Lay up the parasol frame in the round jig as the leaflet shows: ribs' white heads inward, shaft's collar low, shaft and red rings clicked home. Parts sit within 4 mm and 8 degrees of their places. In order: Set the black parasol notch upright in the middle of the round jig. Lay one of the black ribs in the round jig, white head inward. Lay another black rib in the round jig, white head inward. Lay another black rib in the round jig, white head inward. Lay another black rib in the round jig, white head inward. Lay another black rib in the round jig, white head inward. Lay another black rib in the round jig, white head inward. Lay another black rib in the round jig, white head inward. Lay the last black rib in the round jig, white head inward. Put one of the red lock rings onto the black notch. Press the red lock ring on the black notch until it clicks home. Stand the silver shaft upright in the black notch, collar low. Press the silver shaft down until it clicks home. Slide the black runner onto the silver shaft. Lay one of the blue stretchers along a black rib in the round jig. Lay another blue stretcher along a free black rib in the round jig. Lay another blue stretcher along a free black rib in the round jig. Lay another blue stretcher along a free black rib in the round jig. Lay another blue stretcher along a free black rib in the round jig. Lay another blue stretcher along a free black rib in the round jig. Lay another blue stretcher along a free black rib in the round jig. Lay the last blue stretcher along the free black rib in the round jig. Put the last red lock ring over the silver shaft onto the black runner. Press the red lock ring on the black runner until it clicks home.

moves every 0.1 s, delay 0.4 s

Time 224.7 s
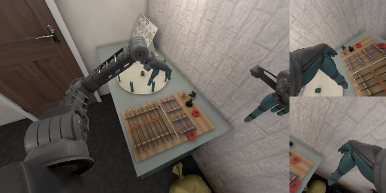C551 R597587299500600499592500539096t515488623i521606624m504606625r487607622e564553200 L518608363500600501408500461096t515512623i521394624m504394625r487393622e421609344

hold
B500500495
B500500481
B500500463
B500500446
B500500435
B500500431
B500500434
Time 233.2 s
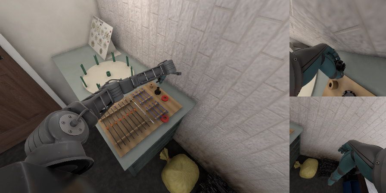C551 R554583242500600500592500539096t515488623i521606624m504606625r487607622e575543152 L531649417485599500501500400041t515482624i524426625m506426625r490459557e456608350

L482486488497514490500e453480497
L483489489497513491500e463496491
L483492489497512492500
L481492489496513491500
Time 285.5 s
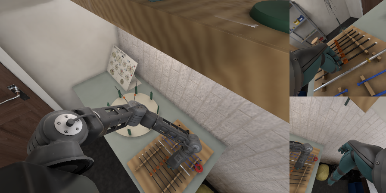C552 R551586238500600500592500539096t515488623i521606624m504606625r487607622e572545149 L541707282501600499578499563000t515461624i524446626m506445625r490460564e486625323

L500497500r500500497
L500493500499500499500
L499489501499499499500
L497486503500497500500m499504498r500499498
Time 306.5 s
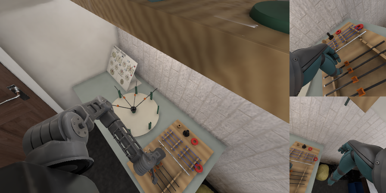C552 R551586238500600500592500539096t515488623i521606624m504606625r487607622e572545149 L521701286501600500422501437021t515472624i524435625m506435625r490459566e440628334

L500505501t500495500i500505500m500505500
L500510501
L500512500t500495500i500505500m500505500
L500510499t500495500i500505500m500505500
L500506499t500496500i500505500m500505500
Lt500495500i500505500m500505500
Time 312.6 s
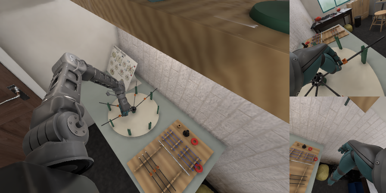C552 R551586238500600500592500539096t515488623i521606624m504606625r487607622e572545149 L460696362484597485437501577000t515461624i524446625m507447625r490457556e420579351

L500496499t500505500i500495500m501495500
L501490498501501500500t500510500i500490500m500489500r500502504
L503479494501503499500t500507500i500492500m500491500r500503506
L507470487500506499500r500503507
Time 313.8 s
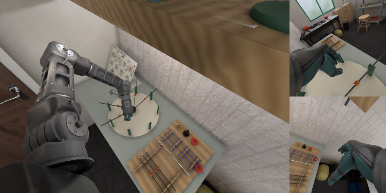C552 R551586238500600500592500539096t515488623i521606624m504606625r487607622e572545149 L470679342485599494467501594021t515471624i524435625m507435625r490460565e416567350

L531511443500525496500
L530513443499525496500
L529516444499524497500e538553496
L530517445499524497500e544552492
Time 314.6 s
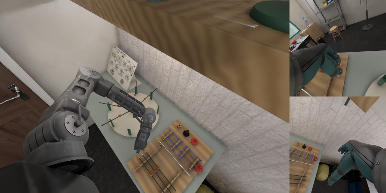C552 R551586238500600499592500539096t515488623i521606624m504606625r487607622e572545149 L495686297494600502535500594021t515471624i524435625m507435625r490460566e437601351

L526523451498522497500
L523521457498518498500
L516516469499512498500
L511511481499507499500
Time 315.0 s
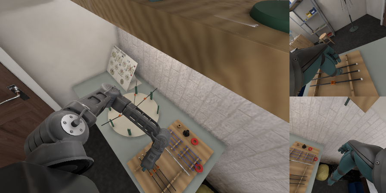C552 R551585238500600499592500539096t515488623i521606624m504606625r487607622e572545149 L506694275499600500564500577021t515471624i524435625m507435625r490460566e457619341

L505505492
hold
L499500500
hold
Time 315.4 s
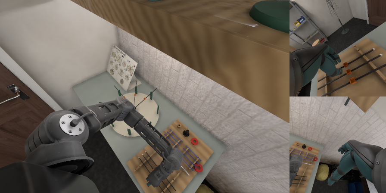C552 R551585238500600499592500539096t515488623i521606624m504606625r487607622e572545149 L513701261502600498578500563021t515471624i524435625m507435625r490460566e470628330

hold
hold
hold
L500506500t500496500i500504500m500504500
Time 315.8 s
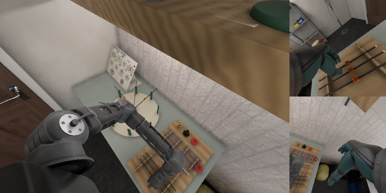C552 R551586238500600500592500539096t515488623i521606624m504606625r487607622e572545149 L514701260502600498578500563021t515471624i524435625m507435625r490460566e471628329

L500511500
L499513499i500504500m500504500
L500510499t500497500i500504500m500505500
Lt500497500i500504500
Lt500497500i500504500m500505500
L500500501t500497500i500505500m500505500
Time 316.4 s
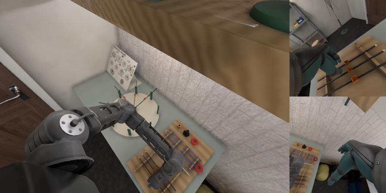C552 R551586238500600500592500539096t515488623i521606624m504606625r487607622e572545149 L514704260501600498578500563015t515468624i524439625m507438625r490460566e471629328

Lt500497500i500505500m500505500
Lt500497500i500505500m500505500
Lt500496500i500504500
Lt500498499i500501499m499501499
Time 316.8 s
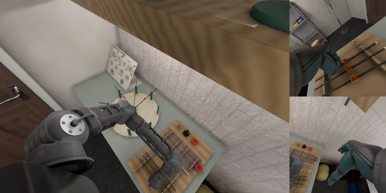C552 R551585238500600500592500539096t515488623i521606624m504606625r487607622e572545149 L514706260502600498578500563007t515465624i524443625m507443625r490460566e471630328

Lt501494498i499503498m499503498r500500498
Lt501490496i498504497m499504497r500500497
Lt501491497
Li499505499m500505498r500500497
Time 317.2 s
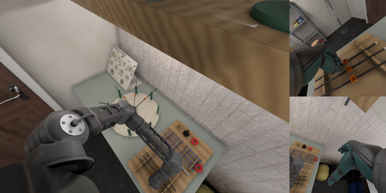C552 R551585238500600500592500539096t515488623i521606624m504606625r487607622e572545149 L514706260501600498578500563001t515463625i524447626m507447626r490460566e471629328

L500498500r500500497
L500494500
L499489502i499505498r500500497
L498487506500502499500
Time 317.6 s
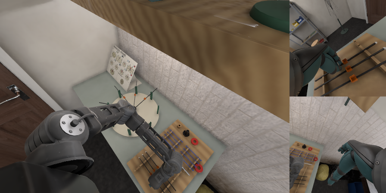C552 R551585238500600500592500539096t515488623i521606624m504606625r487607622e572545149 L514706260502600498578500563000t515462624i523447625m506447625r490460563e471629328

L492484516499505499500
L485478529498509499500r500499498
L478474542497512498500
L475473550496514498500
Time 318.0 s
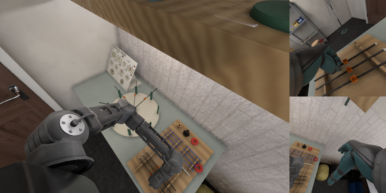C552 R551585238500600500592500539096t515488623i521606624m504606625r487607622e572545149 L513703261502600498578500563000t515462624i524448625m506447625r490460560e470628330

L473475555496515498500r500499498
L472477556496516498500
L471479557495516498500
L471481557495516499500
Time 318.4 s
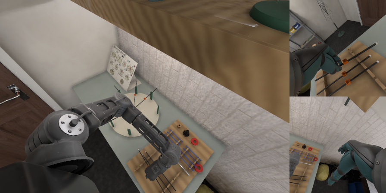C552 R551585238500600500592500539096t515488623i521606624m504606625r487607622e572545149 L507694273504600495586499552000t515462624i524448625m506447625r490459557e461619340

L472483558495515499500
L471485558496516500500
L471489558495516500500
L471494559495516500500
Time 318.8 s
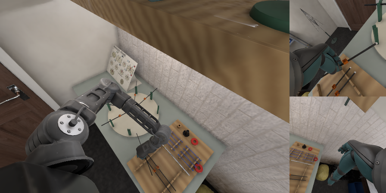C552 R551586238500600500592500539096t515488623i521606624m504606625r487607622e572545149 L496685296506599488595498532000t515462624i524448625m506447625r490458556e446604350

L473500556495515500500
L475507550496514500500
L480512538497511500500
L487513525499506500500
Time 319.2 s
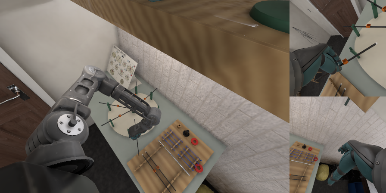C552 R551586238500600500592500539096t515488623i521606624m504606625r487607622e572545149 L485680319504598480599498510000t515462624i524448625m506447625r490458556e433590353

L494509512500503500500
L498504504
L500501501
hold
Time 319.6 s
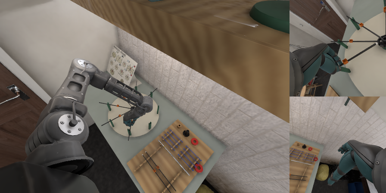C552 R551586238500600500592500539096t515488623i521606624m504606625r487607622e572545149 L475683337500597475600498493000t515462624i524448625m506447625r490458556e428586353

hold
hold
hold
hold
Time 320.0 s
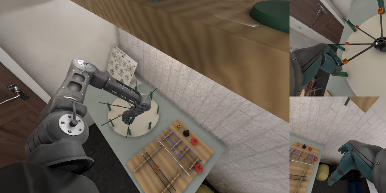C552 R551585238500600500592500539096t515488623i521606624m504606625r487607622e572545149 L475685340499597475600498491000t515462624i524448625m506447625r490458556e428586353

L500502501498499500500
L500505502497499500500
L499508501
L500509500499500500500
L500509500
L500508500
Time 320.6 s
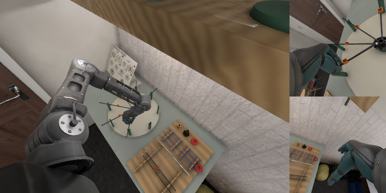C552 R551585238500600500592500539096t515488623i521606624m504606625r487607622e572545149 L475686340500596473600498492000t515462624i524448625m506447625r490458556e428587353

L500507500501500500500
L500507499502500500500
L500505500503500500500
L500504500
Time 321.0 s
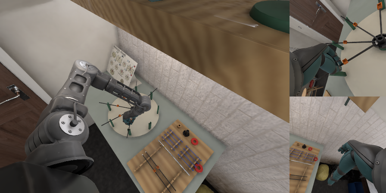C552 R551585238500600500592500539096t515488623i521606624m504606625r487607622e572545149 L475689340500596472600498492000t515462624i524448625m506447625r490458556e430588353

hold
hold
hold
L501500500t500496499i499502499m500502499
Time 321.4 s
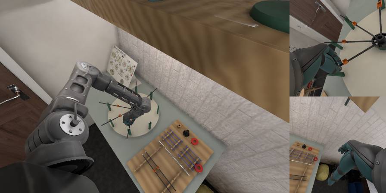C552 R551585238500600500592500539096t515488623i521606624m504606625r487607622e572545149 L475691340500597475600498492000t515462624i524448625m507447625r490458556e430590353

Lt500499500i500501500m500501500
Lt500502500i500498500m500498500
Lt500504500i500496500m500496500
L500496500t500510500i500488500m500488500r500501503
L500490499i500489500m500489500r500501505
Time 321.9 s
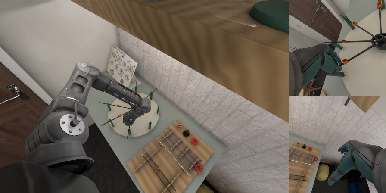C552 R551586238500600500592500539096t515488623i521606624m504606625r487607622e572545149 L475692340500597475600498492000t515463624i524447625m507447625r490458556e430590353

L503479495501499500500t500504500m500493500r500501506
L508470489502497500500i500498500r500501506
L517467477503493500500r500501505
L524470466503489500500
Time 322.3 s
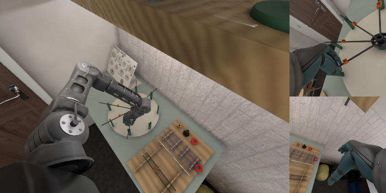C552 R551585238500600500592500539096t515488623i521606624m504606625r487607622e572545149 L475691340500597475600498492015t515469624i524440625m507439626r490458557e430589353

L532481455504485500500r500500502
L535493450505484500500e526519501
L537504447505484501500
L537511448504484501500
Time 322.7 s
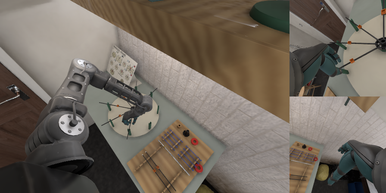C552 R551586238500600500592500539096t515488623i521606624m504606625r487607622e572545149 L479679334501598478600498499021t515471624i524435625m507435625r490460564e430587353

L536517448504484501500
L536520449504484501500
L536523450504485502500
L535525451504485502500
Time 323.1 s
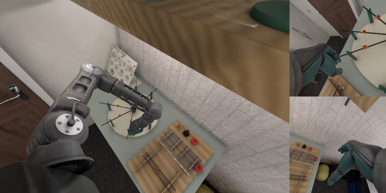C552 R551586238500600500592500539096t515488623i521606624m504606625r487607622e572545149 L493677314505599485598498520021t515471624i524435625m507435625r490460566e442597352

L534527452504485502500
L533529453504485501500
L532529457504487501500
L528527461503489501500
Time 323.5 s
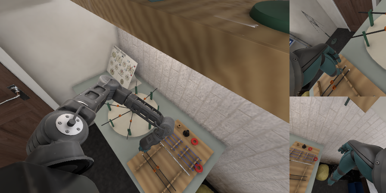C552 R551586238500600499592500539096t515488623i521606624m504606625r487607622e572545149 L507685294505600492591499541021t515471624i524435625m507435625r490460566e459612345

L520521472502492501500
L512514483
L505507494
hold
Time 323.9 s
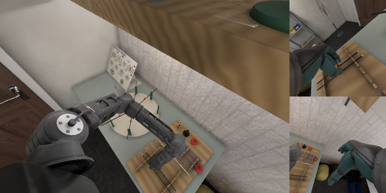C552 R551586238500600499592500539096t515488623i521606624m504606625r487607622e572545149 L520696276503600498581499558021t515471624i524435625m507435625r490460566e473623333

L500500500500499500500
hold
L500500500
hold
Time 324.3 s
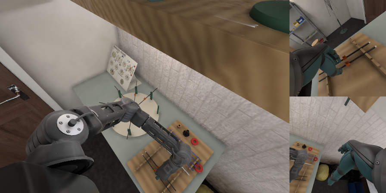C552 R551586238500600499592500539096t515488623i521606624m504606625r487607622e572545149 L525702269502600499578499562021t515471624i524435625m507435625r490460566e476626329

hold
L500506500t500496500i500505500m500505500
L500511500
L500513499i500506500m500506500
L500509499t500497501i500506500m500506500
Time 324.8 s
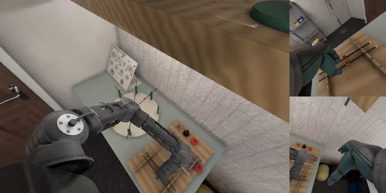C552 R551586238500600500592500539096t515488623i521606624m504606625r487607622e572545149 L525702269502600499578499563021t515471624i524435625m507435625r490460566e476626329

L500505500t500497501i500506500m500506500
Lt500496500i500506500m500506500
Lt500494500i500506500m500506500
L500501500t500494500
